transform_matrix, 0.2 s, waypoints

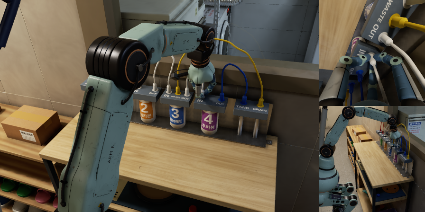R 581 -124 167, 28 -1 -96, 96 0 28, 8, tips 0 -12 144, 10 7 144, -9 8 146. Base. Camera -278 -303 718, 76 31 -57, 34 -94 -5
matrix: 0.002 0.961 0.277 0.581 1.000 0.000 -0.006 -0.124 -0.006 0.277 -0.961 0.167; gripper: 0.008; thumb: 0.000 -0.012 0.144; index: 0.010 0.007 0.144; middle: -0.009 0.008 0.146
base: 0.000 0.000 0.000

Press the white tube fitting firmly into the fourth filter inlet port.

matrix: 0.001 0.960 0.279 0.582 1.000 0.000 -0.005 -0.124 -0.005 0.279 -0.960 0.170; gripper: 0.034; thumb: 0.000 0.017 0.124; index: -0.024 -0.014 0.113; middle: 0.026 -0.016 0.110
